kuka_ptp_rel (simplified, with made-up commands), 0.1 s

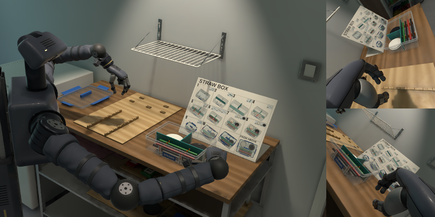R joints 62 52 -47 63 125 -67 -68, 647 -303 915, 23 45 -87, 39 77 50, 20, tips 15 29 125, 24 65 125, 6 64 125, -10 40 66, -22 39 59. L joints 119 83 -97 126 94 -70 19, 438 296 997, 0 0 -100, -90 44 0, 25, tips 15 -27 124, 24 -67 126, 6 -67 125, -10 -40 66, -21 -39 60. Torso joints 579. Base. Camera 29 -1328 1705, 34 84 -43, 94 -34 6

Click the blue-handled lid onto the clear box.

R: PTP_REL {A1 -0.01, A2 0.03, A3 0.00, A4 0.05, A5 0.01, A6 0.01, A7 0.01}
R: GRIP(20.2)
L: PTP_REL {A1 -0.75, A2 3.52, A3 0.39, A4 -1.35, A5 1.98, A6 -0.27, A7 -6.40}
L: GRIP(25.6)
